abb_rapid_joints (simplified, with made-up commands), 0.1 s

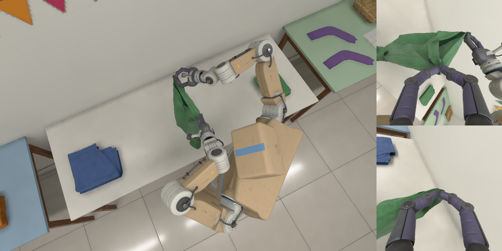R joints 137 32 -107 109 -68 -12 -139, 540 -209 507, 81 7 -58, 36 -84 41, 0, tips 0 -10 144, 0 6 144. L joints 136 9 -79 125 -67 -9 -10, 330 -60 508, 58 -58 -58, 35 -47 81, 0, tips 0 9 144, 0 -6 143. Torso joints 567. Base. Camera 172 287 1512, 18 -28 -94, -88 -48 -2
T_ROB_R: MoveAbsJ [137.2,32.4,-106.7,108.9,-68.3,-12.2,-138.5], v10, fine, tool0;
T_ROB_R: g_MoveTo 0.0;
T_ROB_R: Set_thumb [0.0,-9.7,144.2];
T_ROB_R: Set_index [0.0,6.3,143.9];
T_ROB_L: MoveAbsJ [136.0,8.9,-78.6,125.0,-67.4,-8.8,-9.9], v10, fine, tool0;
T_ROB_L: g_MoveTo 0.0;
T_ROB_L: Set_thumb [0.0,9.3,143.8];
T_ROB_L: Set_index [0.0,-5.9,143.4];
Set_torso [567.3];
Set_base [0.0,0.0,0.0];

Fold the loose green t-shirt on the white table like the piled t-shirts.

T_ROB_R: MoveAbsJ [137.4,32.6,-106.6,109.3,-68.5,-12.2,-138.3], v60, fine, tool0;
T_ROB_R: Set_thumb [0.0,10.5,133.1];
T_ROB_R: Set_index [0.0,-21.3,127.0];
T_ROB_L: MoveAbsJ [136.3,8.8,-78.4,125.2,-67.5,-8.7,-9.4], v60, fine, tool0;
T_ROB_L: Set_thumb [0.0,-9.9,133.4];
T_ROB_L: Set_index [0.0,20.5,127.3];
Set_base [-8.0,-12.2,-0.1];
